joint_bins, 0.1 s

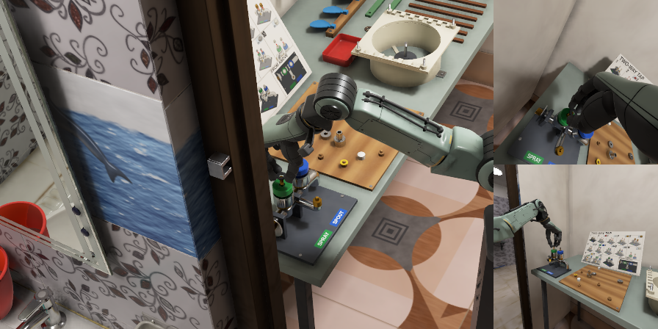R joints -89 7 115 -13 -87 19, 119 515 163, 0 0 -100, 40 92 0, 15, tips 20 39 149, 31 72 150, 8 73 150, -13 49 75. Torso joints 789. Camera -1084 283 1347, 71 18 -68, 15 -98 -10

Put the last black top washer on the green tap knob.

128 128 128 128 129 128 0 128 128 128 128 128 128 128 128 128 128 128 128 128
